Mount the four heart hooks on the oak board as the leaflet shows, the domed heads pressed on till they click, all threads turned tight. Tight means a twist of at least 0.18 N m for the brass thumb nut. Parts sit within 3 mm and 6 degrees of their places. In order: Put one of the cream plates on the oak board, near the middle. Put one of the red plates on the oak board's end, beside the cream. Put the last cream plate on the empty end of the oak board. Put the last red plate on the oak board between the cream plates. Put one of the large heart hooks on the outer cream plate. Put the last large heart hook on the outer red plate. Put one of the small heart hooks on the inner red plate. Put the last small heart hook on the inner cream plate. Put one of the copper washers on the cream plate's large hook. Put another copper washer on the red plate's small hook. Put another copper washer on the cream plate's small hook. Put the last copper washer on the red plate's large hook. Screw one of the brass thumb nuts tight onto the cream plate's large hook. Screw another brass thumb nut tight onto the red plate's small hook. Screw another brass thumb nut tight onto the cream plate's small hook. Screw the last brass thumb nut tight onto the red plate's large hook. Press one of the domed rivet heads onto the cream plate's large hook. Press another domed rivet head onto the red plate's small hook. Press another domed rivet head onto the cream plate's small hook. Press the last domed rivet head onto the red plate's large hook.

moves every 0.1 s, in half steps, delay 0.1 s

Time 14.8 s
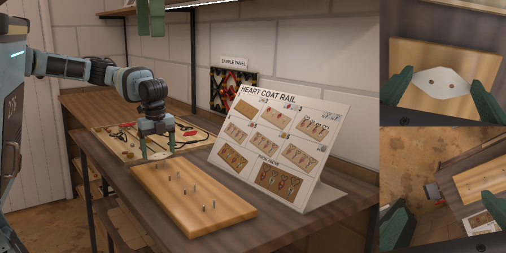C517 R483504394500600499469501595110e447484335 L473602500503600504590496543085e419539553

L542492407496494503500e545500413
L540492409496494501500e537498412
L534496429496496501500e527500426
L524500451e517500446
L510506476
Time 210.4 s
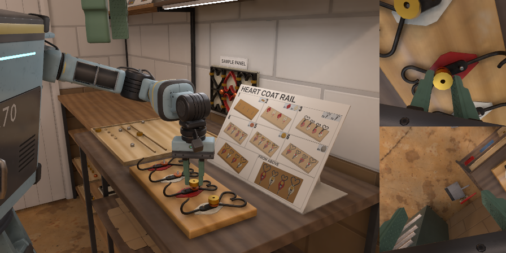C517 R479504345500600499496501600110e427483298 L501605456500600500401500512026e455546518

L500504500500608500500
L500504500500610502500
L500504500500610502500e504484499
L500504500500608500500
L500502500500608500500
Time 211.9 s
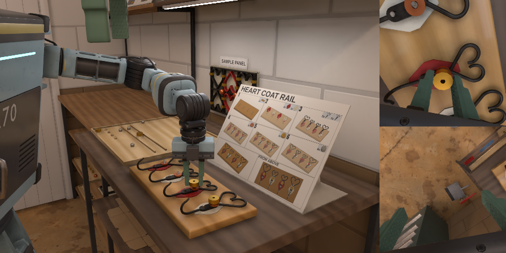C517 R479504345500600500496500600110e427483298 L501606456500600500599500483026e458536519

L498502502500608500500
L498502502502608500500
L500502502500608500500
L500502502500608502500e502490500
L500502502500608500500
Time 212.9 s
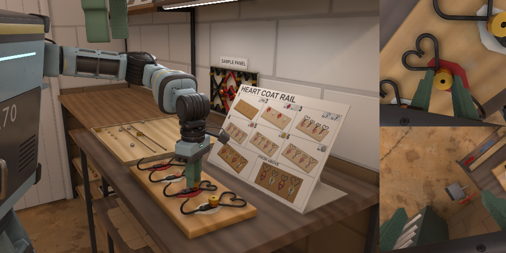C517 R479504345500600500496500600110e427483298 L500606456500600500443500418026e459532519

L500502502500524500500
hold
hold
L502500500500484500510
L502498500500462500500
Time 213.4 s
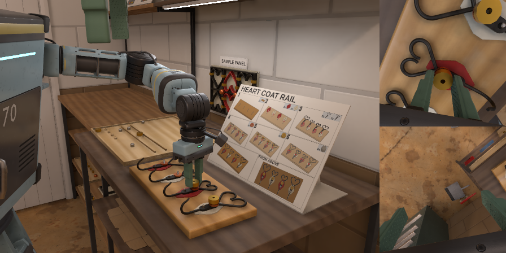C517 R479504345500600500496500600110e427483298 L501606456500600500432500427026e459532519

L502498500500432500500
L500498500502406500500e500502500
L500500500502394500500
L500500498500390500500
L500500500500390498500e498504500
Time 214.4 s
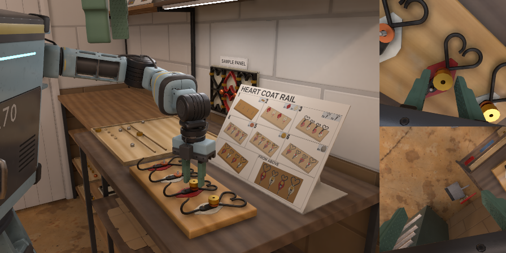C517 R479504345500600499496501600110e427483298 L501606456500600500588500452036e458535519

L500500500500392500500
L500500500502392500500e498506498
L500500500502390500500
L500500500500390500500
L500502500500392500500e498508502
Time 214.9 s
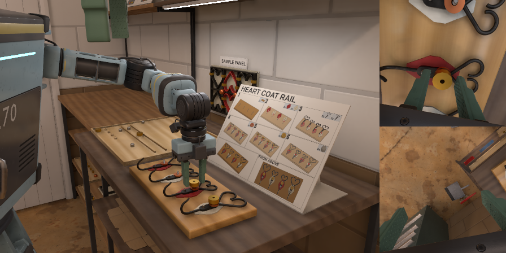C517 R479504345500600500496500600110e427483298 L501605456500600500586500551036e458537519

L500500500500392498500
L500500500500392498500
L500500500500390500500
L500500500500390500500e498508498
L500500498500392500500
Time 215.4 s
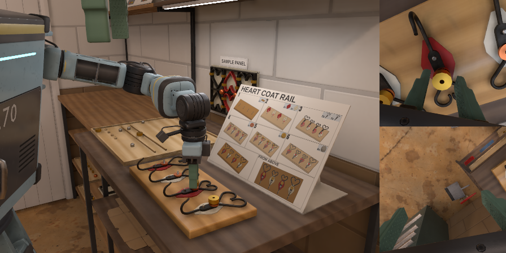C517 R479504345500600499496501600110e427483298 L501605456500600500500500600036e457540519

L500500500500392500500
L498502500500392500500e498512498
L500500500500392500500
L500500500500390500500
L500502500500390500500e498512498
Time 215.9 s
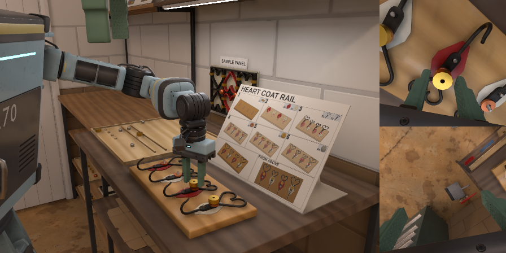C517 R479504345500600499496501600110e427483298 L501605456500600500414500551036e456543519

L500500500502396500500
L500500500502422500500
L500500500500454498482
L500500500500492498500
L500500500500528500500
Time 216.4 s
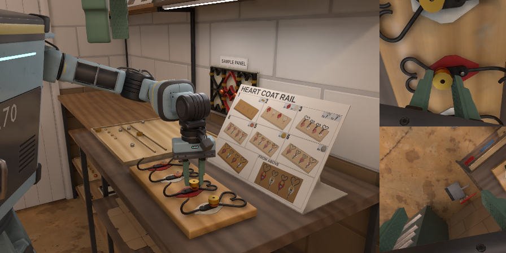C517 R479504345500600499496501600110e427483298 L501605456500600500401500483027e455546518

L500500500500566500500
L500500500500596500500e504482501
L500500500500608502500
L500500500500610502500
L500500500500610500500e504484501
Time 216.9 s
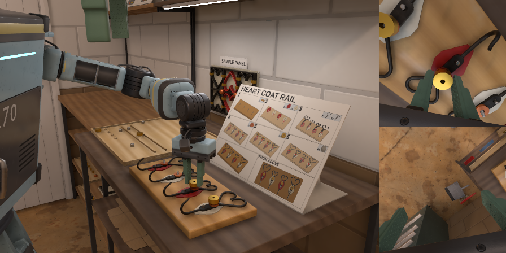C517 R479504345500600499496501600110e427483298 L501605456500600500417500556027e456544518

L500500500500610500500
L498500500500610502500
L500500500500610502500
L500500500500610502500e506484501
L500500500500610500500
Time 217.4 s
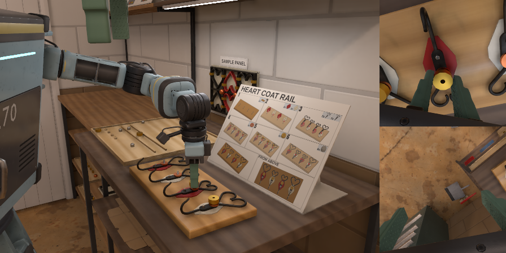C517 R479504345500600499496501600110e427483298 L501606456500600500497500600027e457541519

L498500502500610500500
L498500502500610500500
L500500502500610500500e504486499
L500500502500610500500
L500500502500610500500
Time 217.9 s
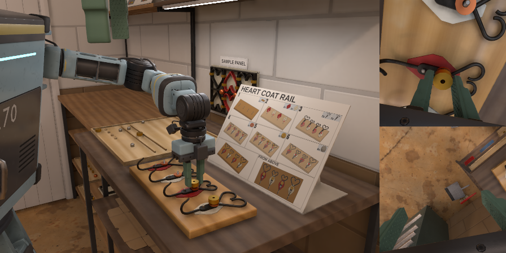C517 R479504345500600499496501600110e427484298 L501606456500600500590500544027e458537519

L500500502500610500500
L500500502502610500500e504486497
L500498502502610500500
L500498502500610502500
L500498502500610502500
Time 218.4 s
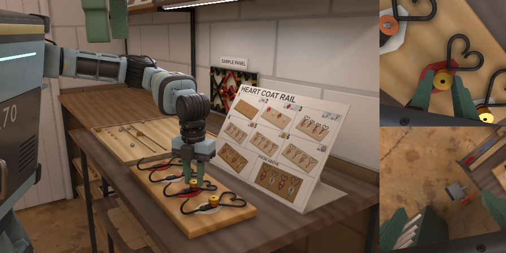C517 R479504345500600500496500600110e427483298 L501606456500600500583500444027e458535519

L500498502500610500500e502488498
L500498502500610500500
L500498502500610500500
L500498502500610500500e504490499
L500498502500610500500
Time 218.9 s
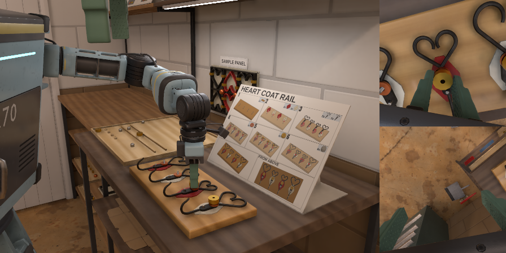C517 R479504345500600500496500600110e427483298 L501606456500600500493500400027e459533518

L500498502500606500500
L500498502500580500500
L500498500500548500500
L500498500500522500500
L500498500500508500500
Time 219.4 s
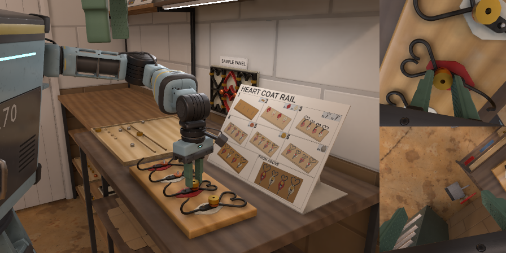C517 R479504345500600499496501600110e427483298 L501606456500600500430500429027e459532518

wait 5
L500496500
hold
hold
L500496500500484500510e502492500
L500496500500464500509
L500498500500432500500
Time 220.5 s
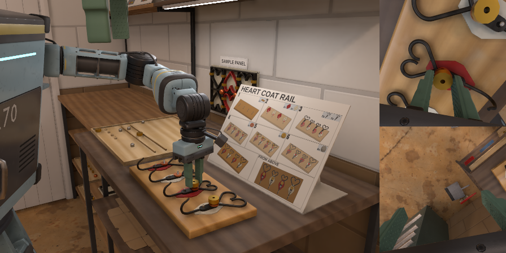C517 R479504345500600499496501600110e427484298 L501606456500600500428500430027e459531518

L498502502500404500500
L500502502500394500500e498504500
L500500500500390500500
L500500498500390500500
L498502500500390500500
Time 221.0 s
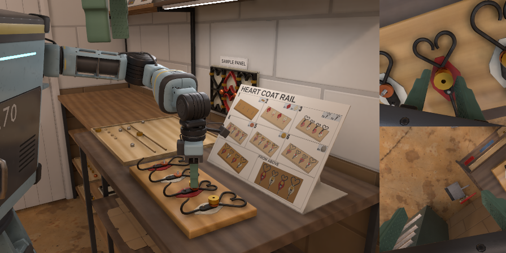C517 R479504345500600499496501600110e427483298 L501605456500600500499500400036e459532519

L500500502502390500500e500504500
L500500500500390500500
L500500498500392500500
L500500500500392500500e500504498
L500500500500390500500
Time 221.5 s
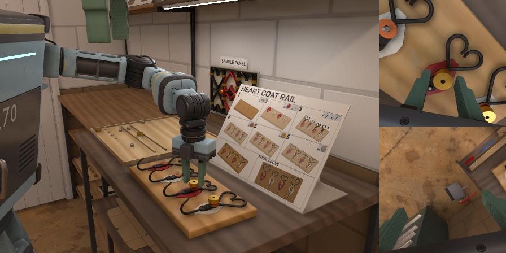C517 R479504345500600499496501600110e427483298 L501605456500600500591500458036e458535519

L500500500500390500500
L500502500502390500500
L500500500502390500500e500506500
L500500500500390500500
L500500500500390500500
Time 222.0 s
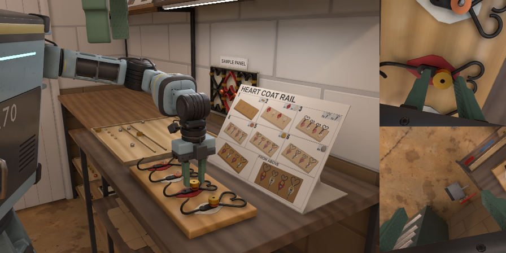C517 R479504345500600499496501600110e427483298 L501605456500600500582500557036e458537519

L500498500500390498500
L500500500500390498500e498506500
L500500500500390500500
L500500500500392500500
L500502500500390500500
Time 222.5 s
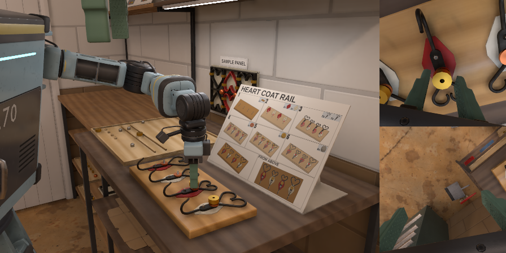C517 R479504345500600499496501600110e427483298 L501605456500600500502500600036e457540519

L500500500500390500500e498508500
L500500500500390500500
L500500500500390498500
L500500500500390498500
L500500500500396500500e497510496
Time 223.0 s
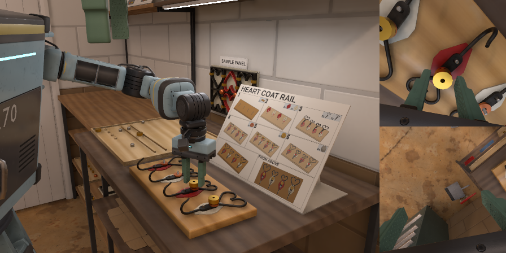C517 R479504345500600499496501600110e427484298 L501605456500600500409500542036e456544519

L500500500500422500500
L500500500500454500483
L498502500500492500500
L500500500500528500500
L500500500500566500500
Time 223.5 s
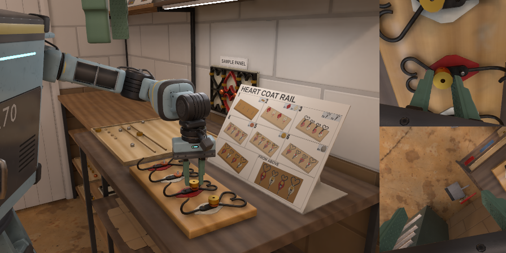C517 R479504345500600499496501600110e427483298 L501605456500600500401500486027e455546518

L500500500500596500500e506484501
L500498500500608500500
L500498500500610500490
L500498500500610500500e504484499
L498498500500610500500
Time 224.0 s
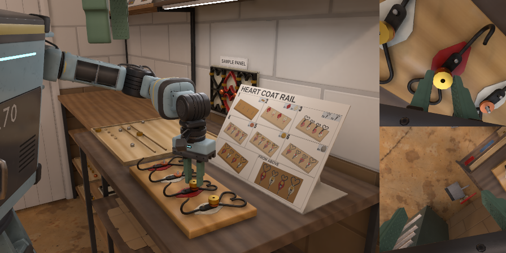C517 R479504345500600499496501600110e427483298 L501605456500600500424500565027e456543519

L498498500500610500500
L498498500500610502500e504486499
L498498500500610502500
L498498500500610500500
L498498500500610500500e504486501
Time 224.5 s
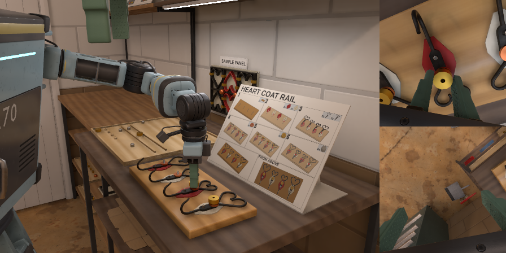C517 R479504345500600499496501600110e427483298 L501605456500600500518500598027e457539519

L498498502500610500500
L498498502502610502500
L498498502502610502500
L498498502500610500500e502486500
L500498502500610500500
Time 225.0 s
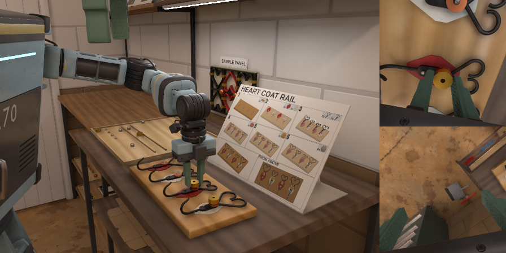C517 R479504345500600499496501600110e427483298 L501606456500600500590500543027e458537519

L500498502500610500500
L500498502500610500500
L500498502502610500500e504486499
L500498502502610500500
L500498502500610500500
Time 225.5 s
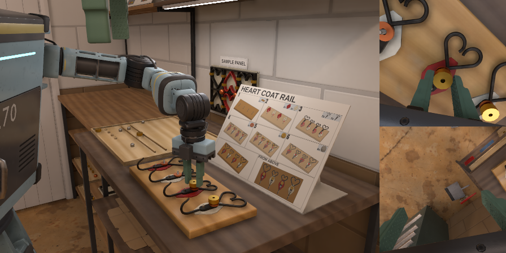C517 R479504345500600499496501600110e427483298 L501606456500600500576500435027e458534519

L500498502500610502500
L500498502500610500500e504488497
L502498502500610500500
L502498502500610500500
L502498502500604500500
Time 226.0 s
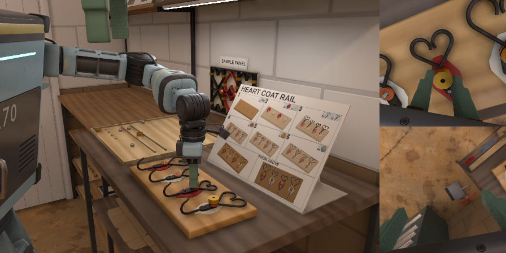C517 R479504345500600499496501600110e427483298 L501606456499600500482500402027e459532518

L502498500500580500500e502490500
L502496500500550500500
L502496500500524500500
hold
hold
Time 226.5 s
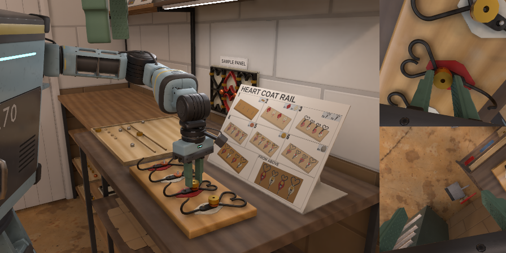C517 R479504345500600499496501600110e427483298 L501606456499600500427500431027e459531518

L502496500500484498510
L502496500500462498509
L500498500500432500500
L498502500500404500500
L500502500500392500500e500502500
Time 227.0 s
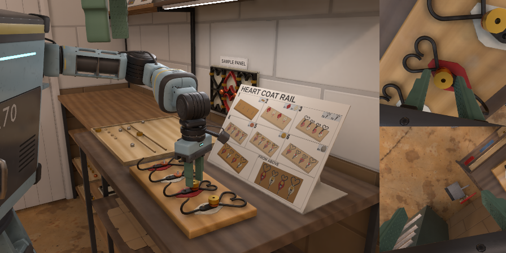C517 R479504345500600499496501600110e427483298 L501605456500600500449500414036e459532518

L500500500500392500500
L500500500500390500500
L498500500500390500500
L500500500500390500500e500504500
L500500500500390500500
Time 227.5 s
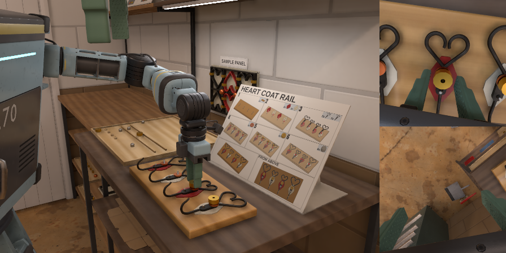C517 R479504345500600499496501600110e427483298 L501605456500600500548500412036e459534519

L500500500502390500500
L500500500502390500500
L500500498500390498500e498504500
L500500500500390498500
L500500500500390500500
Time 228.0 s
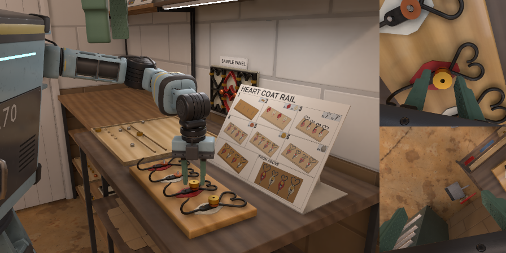C517 R479504345500600499496501600110e427483298 L501605456500600500600500498036e458535519

L498502500500390500500
L500500500500390500500e498506500
L500498500500390500500
L500498500500390500500
L500502500500392500500
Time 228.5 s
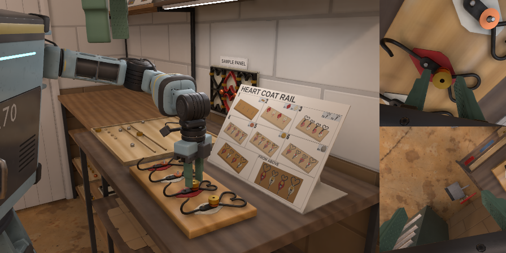C517 R479504345500600499496501600110e427483298 L501605456500600500551500586036e458538519

L500500500500390500500e498508500
L500500500500390498500
L502500500500390498500
L500502500500390500500e498510500
L500500500500390500500
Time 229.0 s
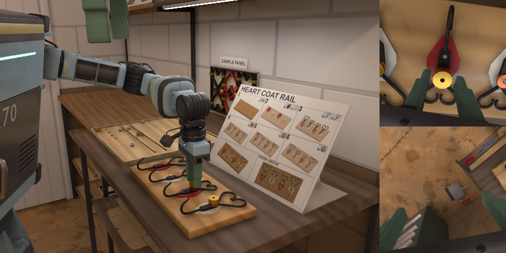C517 R479504345500600499496501600110e427483298 L501605456500600500461500592036e457542519

L500498500500392500500
L500500500500390500500
L498500500500396500500e496510499
L500500500500420498500
L500500500500454498483
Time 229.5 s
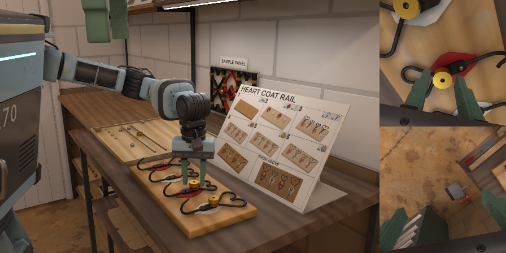C517 R479504345500600499496501600110e427483298 L501605456499600500401499513036e456545518

L498502500500492500500
L500500500500528500500
L500498498500566500500
L500498498500596500500e506484499
L500498498500608502500
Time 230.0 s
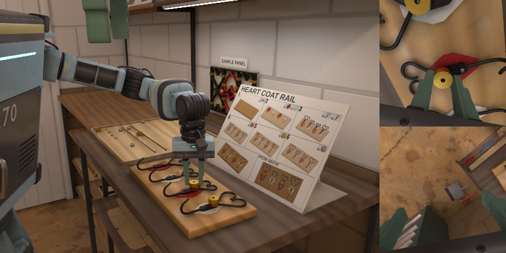C517 R479504345500600499496501600110e427483298 L501605456500600500400500509026e456545519

L500498500500610502490
L500498500500610500500e504484501
L498498500500610500500
L498498500500610500500
L498498500500610502500e504486501
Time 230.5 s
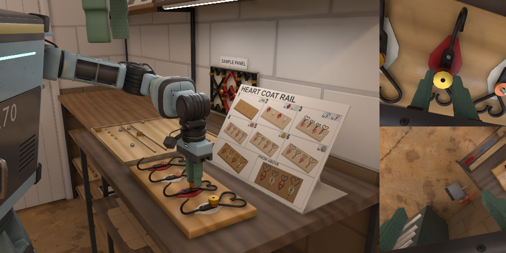C517 R479504345500600499496501600110e427483298 L501605456500600500448500585026e457541519

L498498500500610502500
L498498500500610500500
L498498500500610500500e504486499
L498498502500610500500
L498498502502610502500
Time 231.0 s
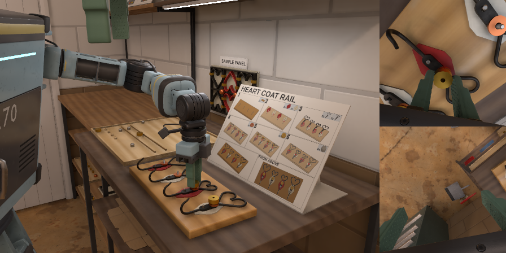C517 R479504345500600499496501600110e427483298 L501605456500600500557500582026e458538519

L498498502502610502500
L498498502500608500500e502486500
L500498502500608500500
L500498502500610500500
L501498504502610500500
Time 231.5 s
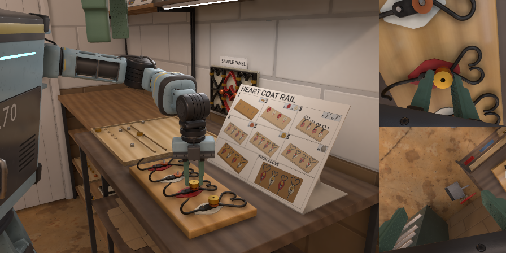C517 R479504345500600500496500600110e427483298 L501605456500600500600500493026e458535519

L501498504502610500500e504486499
L500498502500610500500
L502498502500610500500
L502498502500610500500
L502498502502610500500e504488499
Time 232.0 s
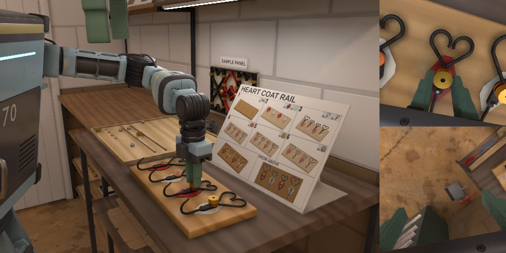C517 R479504345500600499496501600110e427483298 L500606456500600500543500410026e459534519

L502498502502610500500
L502498502500610500500
L502498502500604500500e500490500
L502498500500578500500
L502498500500548500500
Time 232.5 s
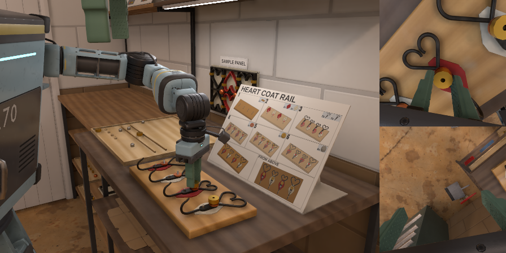C517 R479504345500600499496501600110e427483298 L500606456500600500445500416026e459532518

L502496500500524500500
hold
hold
L502496500500484498510
L502496500500464498500
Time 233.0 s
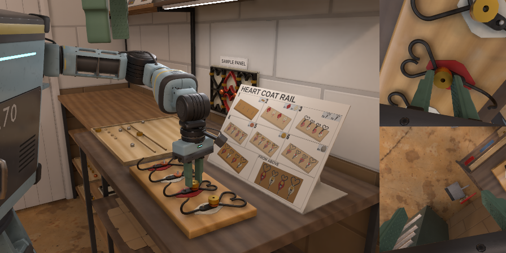C517 R479504345500600499496501600110e427483298 L500606456500600500427500431026e459531518

L500498500500434500500
L498504500500408500500e500502500
L500502500500396500500
L500500500500396500500
L498500500500394500500
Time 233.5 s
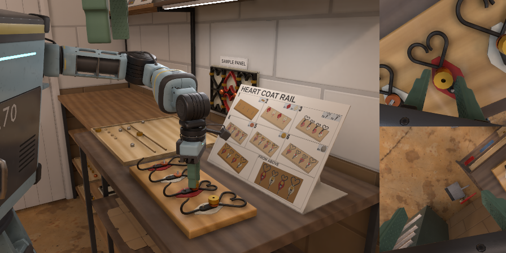C517 R479504345500600499496501600110e427483298 L501605456500600500486500401036e459532518

L500500500500394500500e498504502
L500500500500394500500
L500500500500394500500
L500500500500394500500e498504500
L500500500500394498500
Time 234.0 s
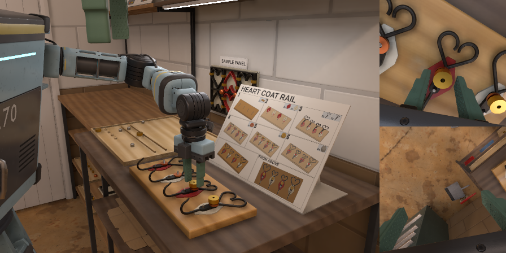C517 R479504345500600499496501600110e427483298 L501605456500600500576500435036e458534519

L500500500500394498500
L498502500500394500500
L500500500500394500500e500504498
L500500500500396500500
L500498500500396500500
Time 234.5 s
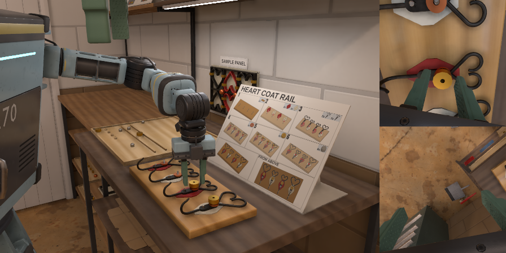C517 R479504345500600499496501600110e427483298 L501605456500600500595500530036e458536519

L500500500500394500500
L500500500500394500500e500508500
L500500500500398500500
L500500500500424500500
L500500500500454500474
